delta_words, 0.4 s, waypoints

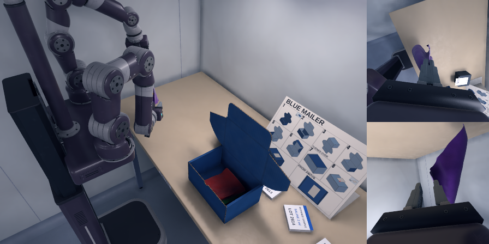R -147 756 994, 13 26 96, -99 5 12, 30. L -208 599 1128, 9 98 15, 99 -10 6, 2. Base. Camera 951, -2 66 75, 100 3 0

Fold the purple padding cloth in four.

R right 0 L left 3 near 2 ccw 4 close 2 B500500500
